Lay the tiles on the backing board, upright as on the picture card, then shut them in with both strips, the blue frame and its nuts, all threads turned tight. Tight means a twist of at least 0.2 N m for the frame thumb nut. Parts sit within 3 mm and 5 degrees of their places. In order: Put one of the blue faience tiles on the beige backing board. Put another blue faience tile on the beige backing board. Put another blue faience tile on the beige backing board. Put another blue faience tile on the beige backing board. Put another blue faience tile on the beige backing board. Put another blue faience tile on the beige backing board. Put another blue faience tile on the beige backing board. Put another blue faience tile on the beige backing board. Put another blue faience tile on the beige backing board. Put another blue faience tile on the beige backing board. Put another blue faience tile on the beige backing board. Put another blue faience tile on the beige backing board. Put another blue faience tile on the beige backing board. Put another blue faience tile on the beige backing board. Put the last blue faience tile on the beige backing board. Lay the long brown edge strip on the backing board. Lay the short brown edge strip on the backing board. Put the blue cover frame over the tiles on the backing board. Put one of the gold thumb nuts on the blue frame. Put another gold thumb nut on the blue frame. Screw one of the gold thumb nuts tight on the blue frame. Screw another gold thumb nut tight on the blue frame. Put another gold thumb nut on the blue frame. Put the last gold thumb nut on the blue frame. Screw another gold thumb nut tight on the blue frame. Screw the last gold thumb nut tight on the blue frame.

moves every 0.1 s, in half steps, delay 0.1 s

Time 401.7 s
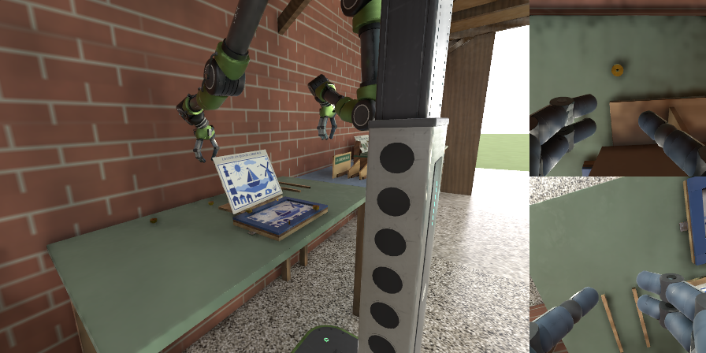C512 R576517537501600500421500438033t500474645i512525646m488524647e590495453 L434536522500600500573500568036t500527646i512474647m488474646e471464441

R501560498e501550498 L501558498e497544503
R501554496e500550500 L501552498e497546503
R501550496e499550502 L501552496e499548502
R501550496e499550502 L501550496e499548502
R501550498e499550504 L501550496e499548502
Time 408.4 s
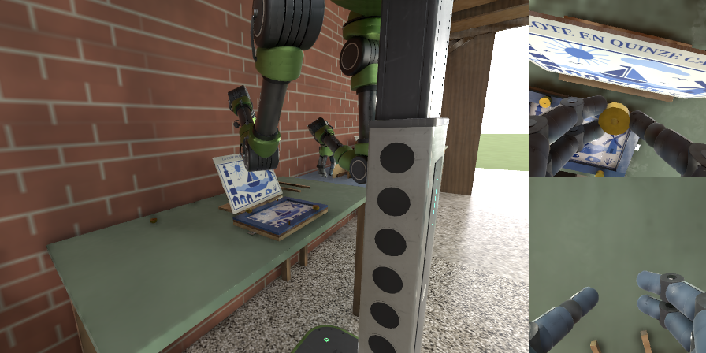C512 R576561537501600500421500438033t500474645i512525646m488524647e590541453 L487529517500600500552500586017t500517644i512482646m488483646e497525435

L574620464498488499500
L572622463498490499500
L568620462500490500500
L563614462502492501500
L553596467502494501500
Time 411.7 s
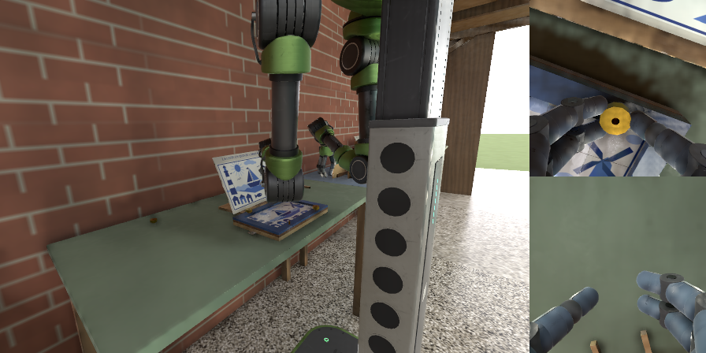C512 R576561537501600500421500438033t500474645i512525646m488524647e590541453 L512578505500600499555501584017t500518645i512483645m488484645e509539407

L503498497501616498500
L503498499501580498500i500508497m500507497
L503498499501540498500t500491497
Lt500492498m500506498
L501498498t500493498
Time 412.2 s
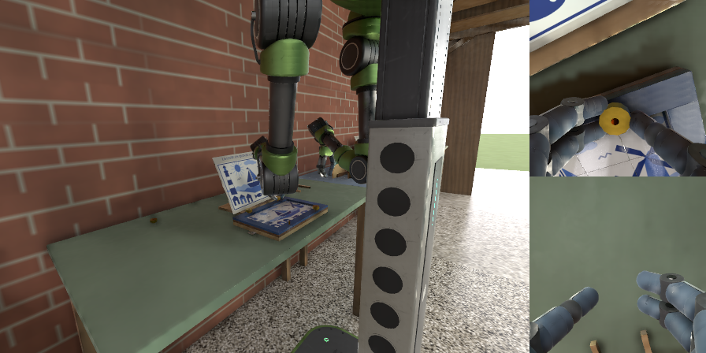C512 R576561537501600500421500438033t500474645i512525646m488524647e590541453 L513578504500600500594500535017t500517645i512483646m488484645e508536414

hold
Lt500495498i500506498m500505498
Lt500498499i500502499m500502499
Lt500501500i500499500m500499500
Lt500502500i500498500m500498500
Lt500503500i500497500m500497500
Lt500504500i500496500m500496500
Lt500506500i500495500m500494500
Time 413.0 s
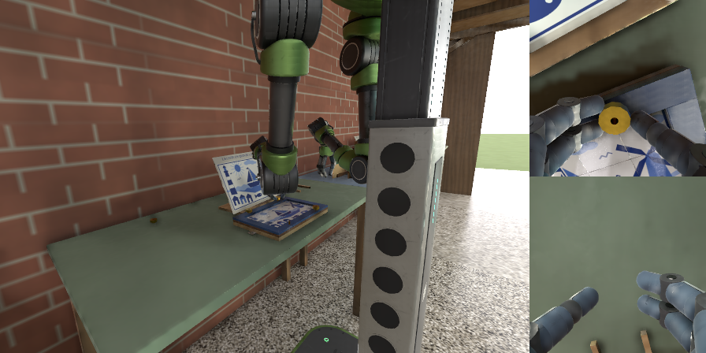C512 R576561537501600500421500438033t500474645i512525646m488524647e590541453 L513578504500600500594500535023t500520645i512479646m488481646e507536414

Lm500495501
Li500498501m500497501
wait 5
L501494498t500502500i500499500m500498500
L501488498
L499474497
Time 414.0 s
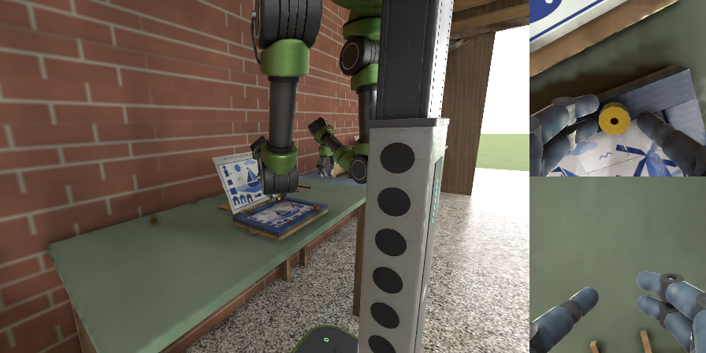C512 R576561537501600500421500438033t500474645i512525646m488524647e590541453 L513578504500600500594500535033t500525645i512475647m488475647e507536414

L497464495i500499500
L494464485500498500500
L484472471500496500500
L462484449500490500500
L435494429500486500500
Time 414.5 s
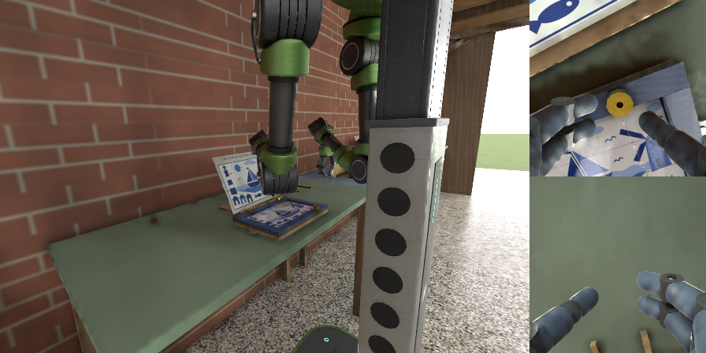C512 R576561537501600500421500438033t500474645i512525646m488524647e590541453 L511572503500600500593500536036t500527645i512474647m488474647e507537413

L412498411500482500500
L397500399500480500500
L391500393500478500500
L389500392499476502500
L387500398497476501500
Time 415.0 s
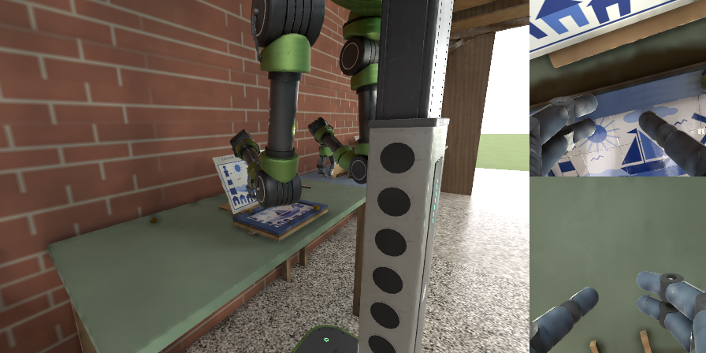C512 R576561537501600500421500438033t500474645i512525646m488524647e590541453 L492571483500600501587499548036t500527645i512474647m488474647e506540397

L384498408497478501500
L379498421497478501500
L374500436499476502500
L368500453499476502500
L362500470499476502500
